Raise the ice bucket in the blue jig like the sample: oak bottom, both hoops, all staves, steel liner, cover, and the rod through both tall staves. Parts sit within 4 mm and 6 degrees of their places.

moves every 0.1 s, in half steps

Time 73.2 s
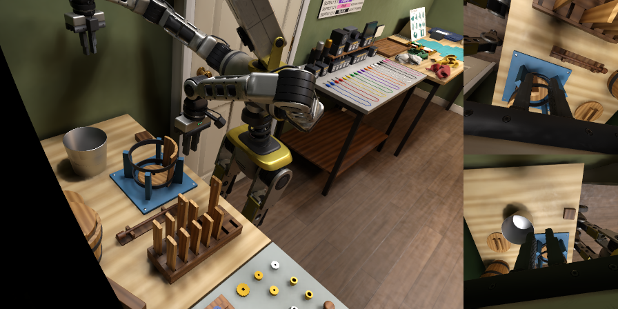C538 R397623515500600500558500582016e440594566 L491662445496600496437494423024e549581409

L552492406501506497500e589518452
L555492407501506496500e590520461
L555492407501508496500e590528465
L552494406501508497500e587544464
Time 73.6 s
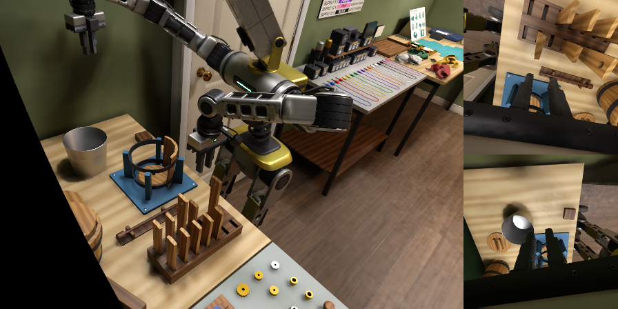C538 R397623515500600500558500582016e440595566 L503660425498600498433497426024e569587400

L552496406501508497500e584554467
L549508414501508496500e571558473
L542530426501506496500e552560480
L529548448
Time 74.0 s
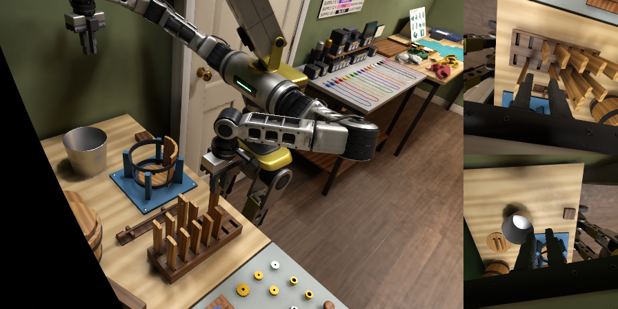C538 R397623514500600500558500582016e440594566 L513661409499600499429499430024e585599394

L516554471
L505542490
hold
L498504501500500500500
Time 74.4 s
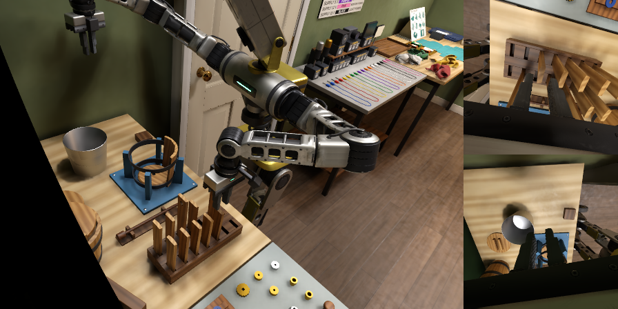C538 R397623514500600500558500582016e440594566 L517671403500600500428500430024e587604393

hold
hold
hold
L500524500e498520494
L500548500e497530491
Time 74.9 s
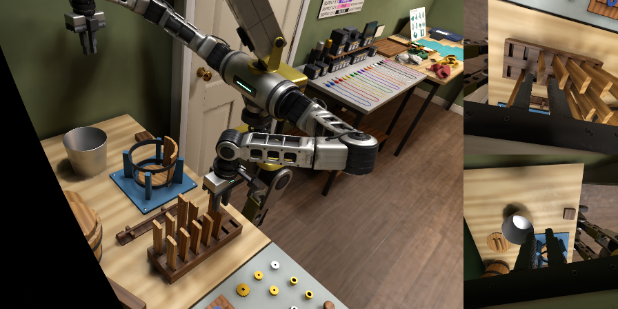C538 R397623515500600500558500582016e440595566 L516675404500600500428500430024e586605392

L502556499
L499546498
L500528500
hold
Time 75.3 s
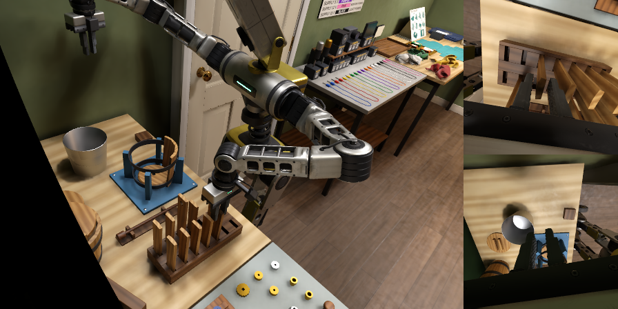C538 R397623514500600500558500582016e440594566 L516683403500600500428500430024e585609391

hold
L500500500500500500475
L500500500
hold
hold
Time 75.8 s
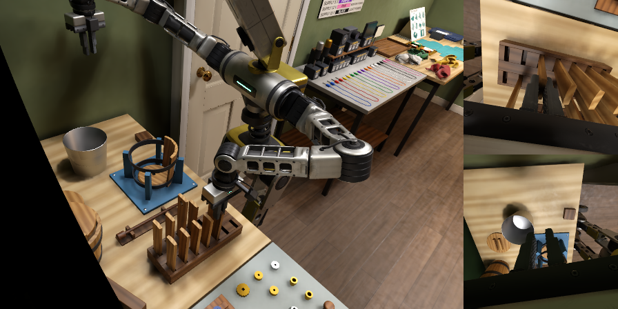C538 R397623514500600500558500582016e440594566 L516683403500600500428500430008e585609391

L500496500
L500474500
L500450500
L499436503
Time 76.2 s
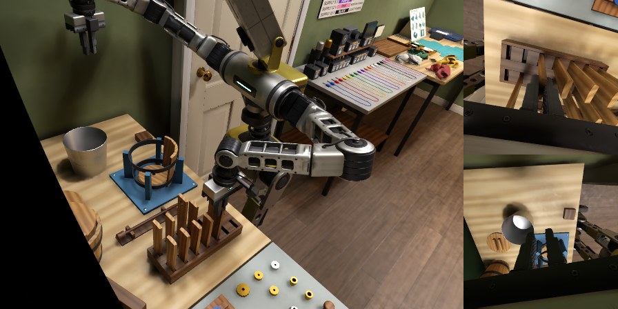C538 R397623514500600500558500582016e440594566 L516677403500600500428500430008e586608391

L497430503
L487426513500494500500
L477422525500488500500e476458510
L467420539500484500500e463448515
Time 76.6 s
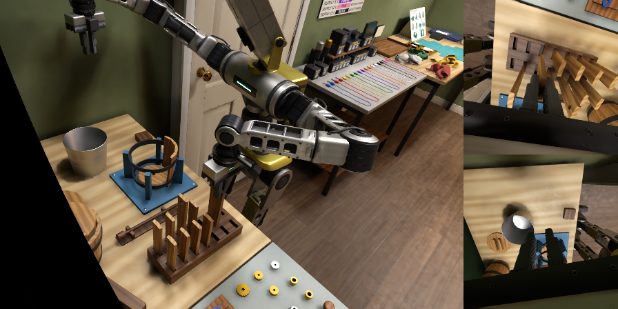C538 R397623514500600500558500582016e440594566 L514662406500600500431500427008e585602393

L462420549500482500500
L457430561500480500500
L450442570498480501500
L447460579498480501500
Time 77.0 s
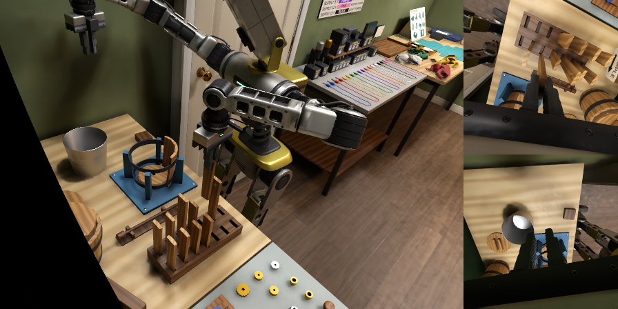C538 R397622514500600500558500582016e440595566 L504646418500600499443499418008e573591397

L447474586499482503500e429454535
L448484588497482503500e429456541
L446490590497482503500e425462547
L446494590497482503500e425468551
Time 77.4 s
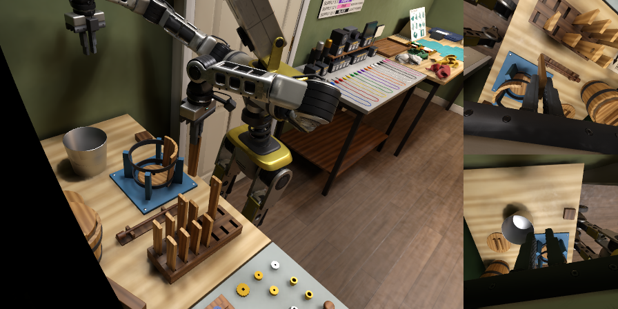C538 R397623514500600500558500582016e440594566 L494642435499600496453496412008e557582406

L446494590499484503500e426472557
L446494590499484503500
L446494590497482503500
L446494590497482503500
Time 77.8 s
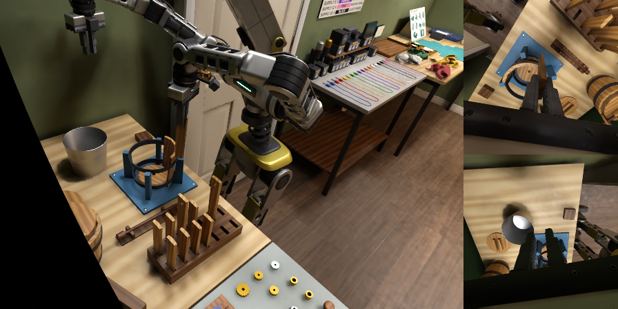C538 R397623514500600500558500582016e440594566 L480641456498600494467494406008e540577419

L446494590496484501500
L448494590496484501500
L448494588497482503500
L452494582499484503500e453502586
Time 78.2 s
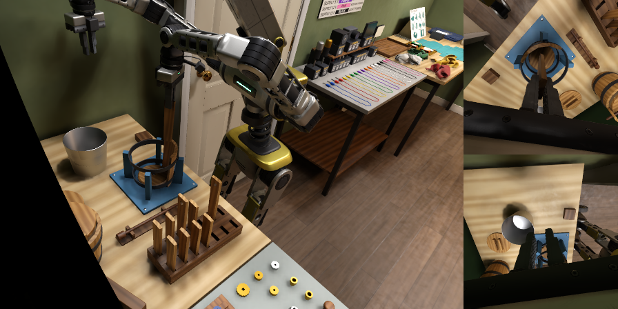C538 R397623514500600500558500582016e440594566 L469640476498600491479491403008e526576437

L458498574498486501500
L469512553498490501500
L481524530499494503500
L491518511
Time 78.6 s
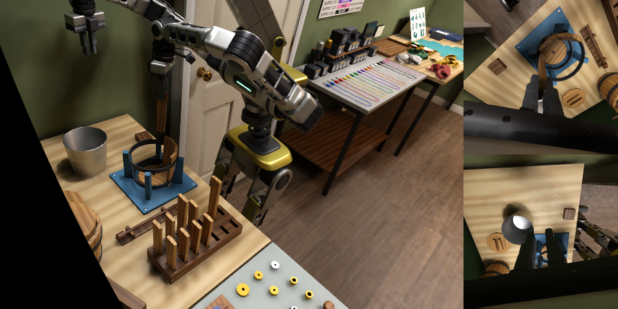C538 R397623515500600500558500582016e440594566 L461642487499599489487489401008e519578449

hold
hold
hold
L501520496
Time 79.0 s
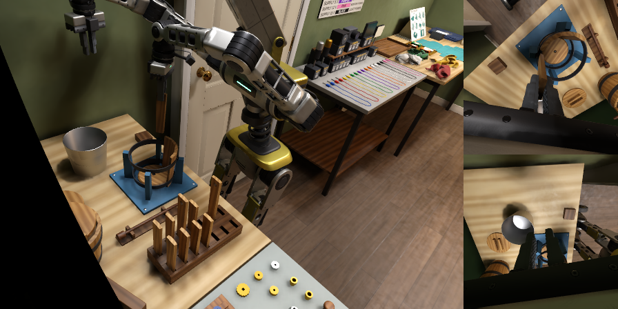C538 R397623514500600500558500582016e440594566 L461643488498599489487489401008e518579450

L502544493
L500558494
L498564494
L500570494
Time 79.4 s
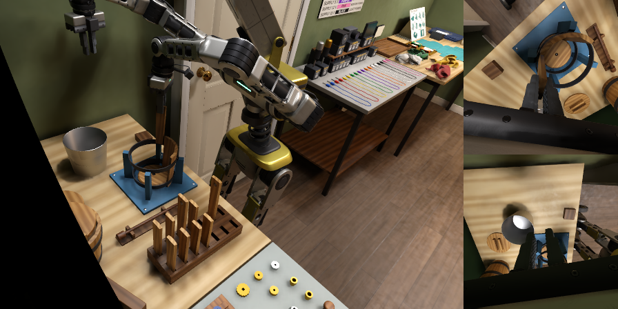C538 R397623514500600500558500582016e440594566 L461656486498599489487489401008e516582448

L500572494
L499574492
L500572494
L501562496
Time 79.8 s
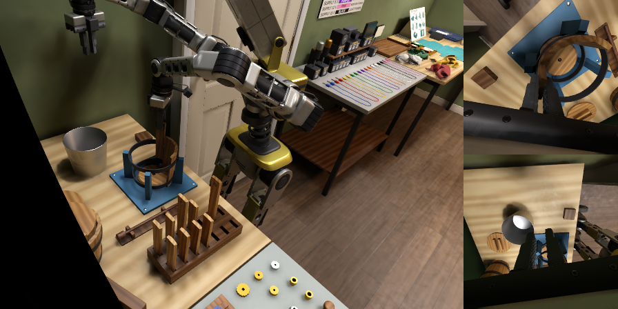C538 R397623514500600500558500582016e440594566 L461672485498599489487489401008e512588447

L499550496500498500500e484536491
L499542496e485536488
L499538496e488530489
L501532497e489528491
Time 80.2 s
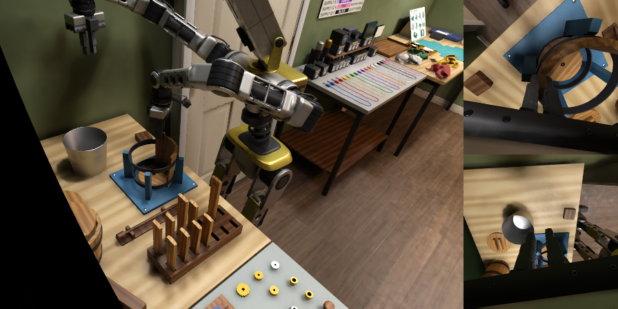C538 R397622514500600500558500582016e440594566 L461681484499599489488489401008e509595445

L501524497e491524492
L500512500e496514495
hold
hold
hold
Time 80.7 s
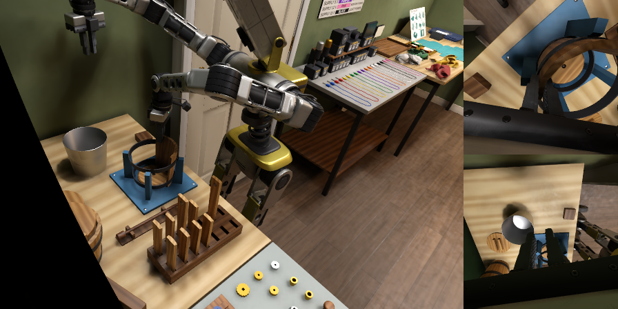C538 R397623514500600500558500582016e440595566 L461683484498599489488489401008e508599444

hold
L497498499
hold
L498500501500500500513
hold
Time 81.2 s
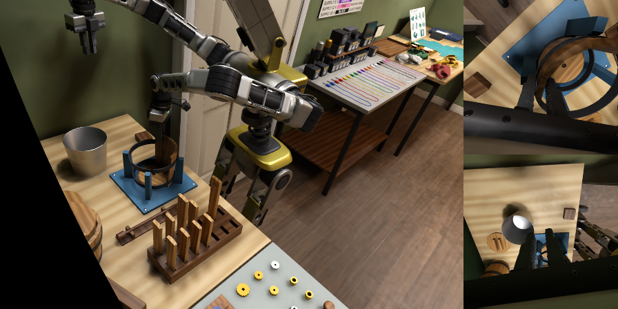C538 R397623514500600500558500582016e440595566 L461683484498599489488489401017e508599444

hold
hold
L502496499
L501476502
L501452502500502500503
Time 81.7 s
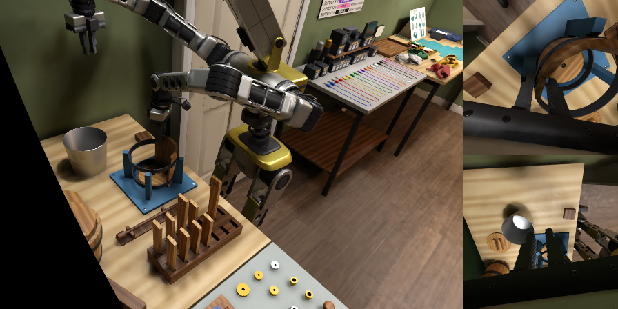C538 R397623514500600500558500582016e440595566 L461682484499599489488489401021e509598444

L505442490500508500500
L516448471503514501500
L527468442503518503500
L536488420503522503500
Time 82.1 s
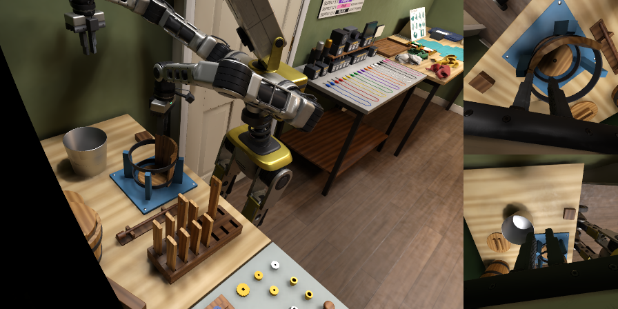C538 R397623515500600500558500582016e440595566 L463671480497599491481490402024e515592436

L538500409505522502500
L540502408506522504500
L542504407506522504500
L543502409505522502500e574504420
